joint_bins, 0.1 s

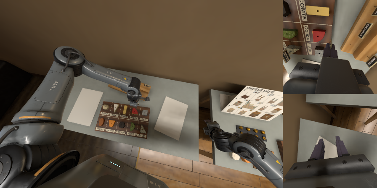R joints 60 79 -87 129 -54 -48 6, 408 -374 215, 49 -17 -86, -77 -54 -34, 36. L joints 84 28 -119 107 -60 -14 -96, 385 138 127, 1 0 -100, 99 13 1, 3. Torso joints 557. Base. Head 22 69. Camera 212 21 865, 34 13 -93, 37 -93 0

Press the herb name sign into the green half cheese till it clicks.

128 128 128 128 128 128 128 98 123 126 128 140 125 118 145 0 128 128 128 128 128 128
